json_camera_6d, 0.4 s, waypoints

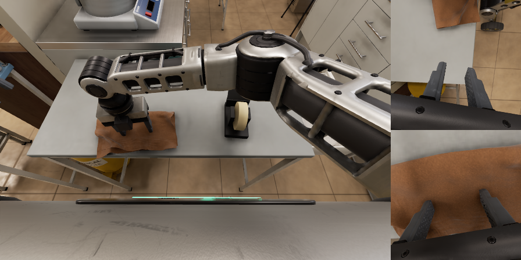R -178 -1 493, 0 47 88, 99 -13 7, 70. L -393 -75 322, 24 45 86, -17 89 -42, 30. Base. Head 0 62. Camera 1250, 0 -47 -88
{"right": {"position": [-0.178, -0.001, 0.493], "rotation": [-0.150, -0.873, 0.465, 0.989, -0.132, 0.071], "gripper": 0.070}, "left": {"position": [-0.393, -0.075, 0.322], "rotation": [0.955, 0.046, -0.294, -0.173, 0.889, -0.423], "gripper": 0.030}, "base": [0.000, 0.000, 0.000], "head": [0.002, 1.083]}

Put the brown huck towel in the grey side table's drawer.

{"right": {"position": [-0.178, 0.001, 0.496], "rotation": [-0.150, -0.873, 0.464, 0.989, -0.132, 0.071], "gripper": 0.060}, "left": {"position": [-0.393, -0.075, 0.322], "rotation": [0.955, 0.046, -0.294, -0.173, 0.889, -0.423], "gripper": 0.030}, "base": [0.000, 0.000, 0.000], "head": [0.005, 1.081]}
